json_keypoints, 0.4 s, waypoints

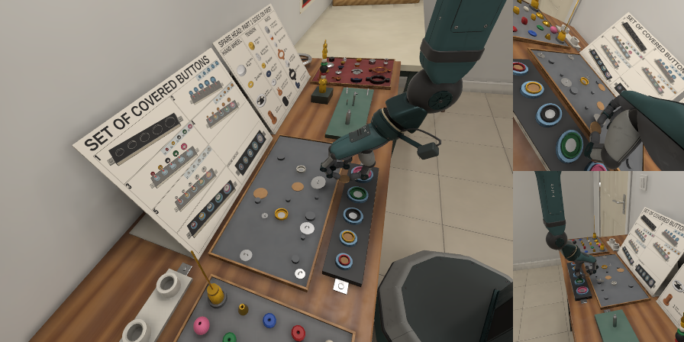R 420 241 44, 3 2 -100, 85 53 3, 9, tips 18 30 107, 18 63 108, 6 44 66. Camera 253 643 474, 55 -49 -68, -74 -67 -12
{"arm": {"points": [416.9, 238.8, 163.8, 407.9, 233.0, 43.4, 432.7, 248.4, 44.3], "thumb": [17.7, 29.5, 106.6], "index": [17.7, 63.0, 108.0], "middle": [6.5, 44.5, 66.0]}}

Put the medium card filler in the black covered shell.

{"arm": {"points": [371.7, 285.5, 162.5, 364.7, 280.3, 42.1, 384.5, 297.0, 43.0], "thumb": [17.4, 30.6, 105.7], "index": [18.8, 60.2, 106.4], "middle": [6.5, 44.5, 65.9]}}
